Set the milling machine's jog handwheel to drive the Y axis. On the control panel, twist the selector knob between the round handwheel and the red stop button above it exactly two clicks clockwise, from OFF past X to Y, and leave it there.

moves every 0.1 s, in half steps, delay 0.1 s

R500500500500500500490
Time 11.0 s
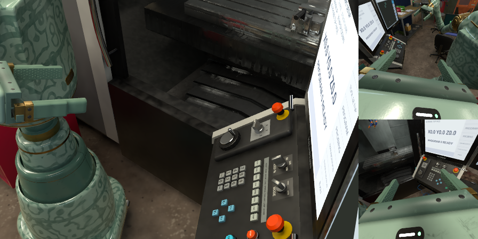C542 R455586367582532547552490415110e375631351 L486570494480536409407524530110e462608570

R506502505496500501500
R517508512490498503490
R538518526481498505500 L498498501
R559528540475496507491
R573534550470496508500
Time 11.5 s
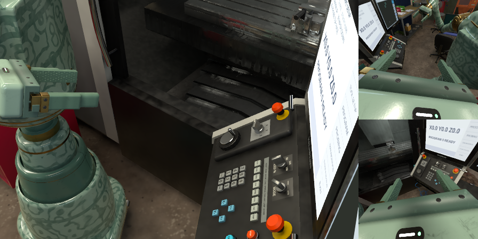C542 R461589371581539545554483417081e376628350 L486570494480536409407524530110e462608570

R579536553468496507490
R579536553468496507500
R577536551468496507500
R566532543472498506490
R546522527481498505500
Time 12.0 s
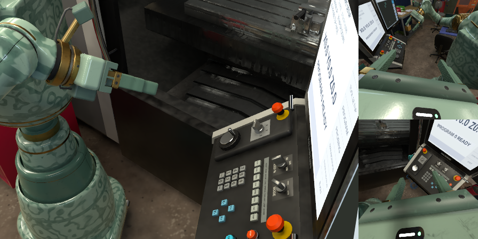C542 R482599385575557534559465428061e385608340 L486570494480536409407524530110e462608570

R531516517488498501500e518434491
R526514510491500502500e530484500
R527514512491500502500e549522508
R529514515490500503490e556534510
R544524524484498505500
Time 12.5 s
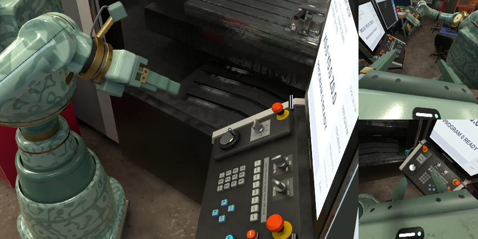C542 R491604389573562528561459433051e393596338 L486570494480536409407524530110e462608570

R564534534475498507491
R577544541469496509500
R581548543466496508490
R579552537466496508500
R578554533469496509500
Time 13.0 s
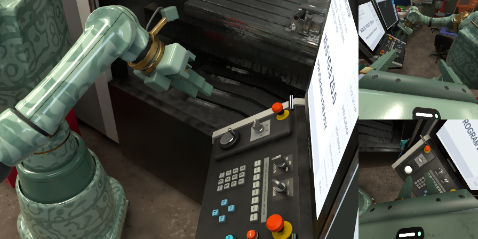C542 R509614399567573513567448447032e419604347 L486570494480536409407523530110e462608570

R576558527469496509500e575484551
R574562521468496507500e567468547
R566560510469498506500e554466541
R554556501472498506500e544472537
R538540496479498506500e532478528
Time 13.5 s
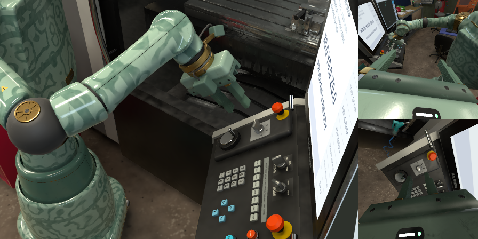C542 R529630404561579493573441465032e439599360 L486570494480536409407524530110e462608570

R520526497488498504500e518486517
R508512497e508492507
hold
hold
hold
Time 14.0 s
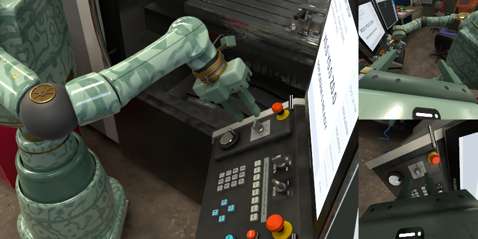C542 R533635403559580488575440471032e444596365 L486570494480536409407524530110e462608570

R507512500e502500503
R514524499e505498506
R518528497
R518526497
R513520497
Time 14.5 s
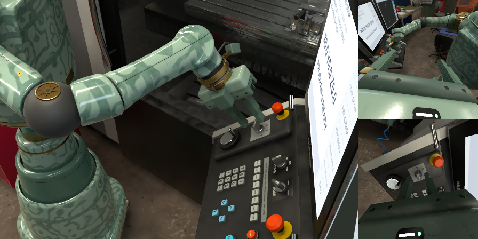C542 R536639403559580488575440471032e445596366 L486570494480536409407524530110e462608570

R507512500
R502504499
hold
hold
R500498500502500499468
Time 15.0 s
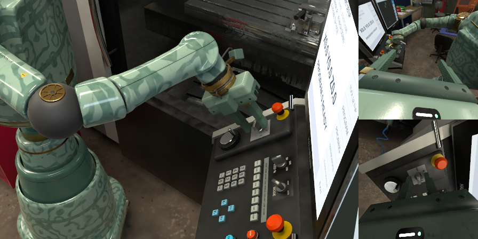C542 R538642403559580488575440471032e446598367 L486570494480536409407524530110e462608570

hold
hold
hold
R498500501500502500500
R498500501512516499500e499492498
R498500501526536495500
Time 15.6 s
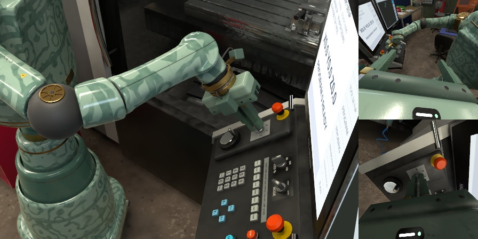C542 R538642403560579488574440470008e446598367 L486570494480536409407524530110e462608570

R498500501544560491500e500498500
R498500501560578489500e499498498
R498500501566588487500e500498500
R498500501566588487500e500500500
R498500501566588487500e500500500
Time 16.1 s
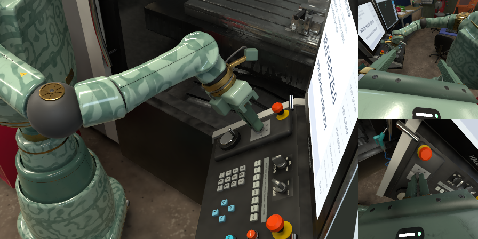C542 R538642403560579488536460416008e446597367 L486570494480536409407524530110e462608570

R498500501566588487500e497504500
R498500501566586487500e497506500
R498500501560578489500e500498500
R498500501544558491500
R498500501529536495500
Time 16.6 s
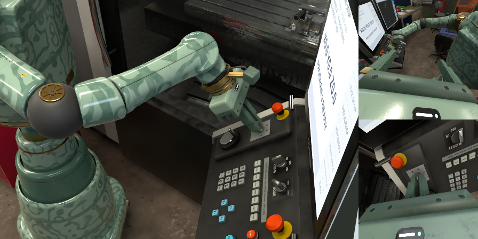C542 R538642402560579488460516410008e446597367 L486570494480536409407524530110e462608570

R498500501513518497500
hold
hold
hold
R498500501500500500524
hold
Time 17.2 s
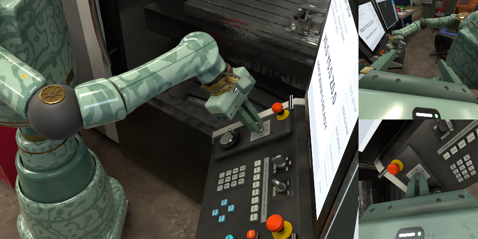C542 R538642403560579488446528420008e446598367 L486570494480536409407524530110e462608570

hold
hold
R493490500500500500508
R482476503
R469458506500500500540
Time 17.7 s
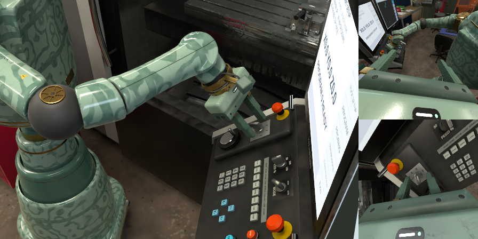C542 R538641403560579488446528420040e446598367 L486570494480536409407524530110e462608570

R458444507
R453436508500500500539
R453438508
R463450508
R475466504
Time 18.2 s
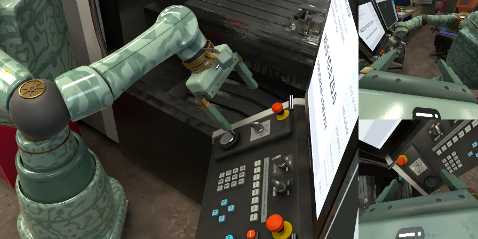C542 R527628405560579488447528420110e442591361 L486570494480536409407524530110e462608570

R487482503
R493492500
hold
hold
hold
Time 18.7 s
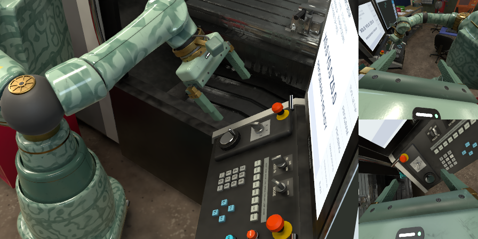C542 R524623405560579488446528420110e441588360 L486570494480536409407524530110e462608570

hold
hold
hold
hold
hold
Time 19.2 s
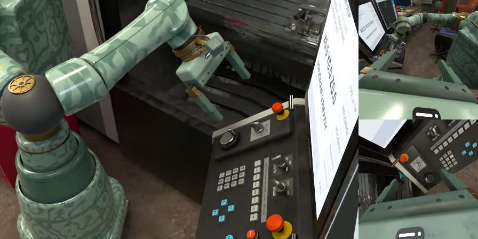C542 R524623405559579488446528420110e441588360 L486570494480536409407524530110e462608570

hold
hold
hold
hold
hold
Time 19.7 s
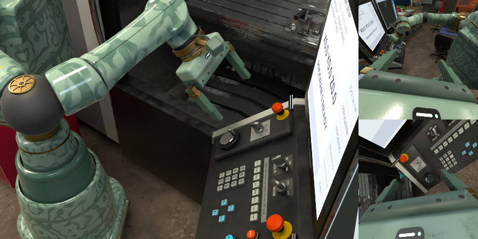C542 R524623405559579488446528420110e441588360 L486570494480536409407524530110e462608570

done
